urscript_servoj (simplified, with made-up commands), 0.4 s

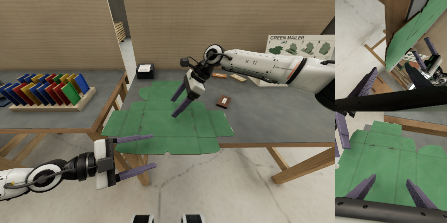R joints 97 28 -97 75 -61 67 -48, 550 -34 829, 0 50 -87, 100 0 0, 100. L joints 59 77 -97 139 -72 -2 -93, 341 59 802, 38 -88 -30, 77 12 62, 90. Torso joints 207. Base. Head 0 44. Camera 152 -1 1180, 72 0 -70, -1 -100 0
right: servoj([1.6905, 0.4864, -1.6970, 1.3157, -1.0701, 1.1608, -0.8415])
right: rq_move(57)
left: servoj([1.0227, 1.3523, -1.6964, 2.4301, -1.2566, -0.0263, -1.6180])
left: rq_move(77)
set_torso([0.207])
set_base([0.000, 0.000, 0.0000])
set_head([-0.0061, 0.7689])

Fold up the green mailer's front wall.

right: servoj([1.6897, 0.4866, -1.6970, 1.3161, -1.0700, 1.1604, -0.8419])
left: servoj([1.3089, 1.2885, -2.0683, 2.4241, -1.1233, -0.1770, -1.8388])
set_base([0.000, 0.000, 0.0003])
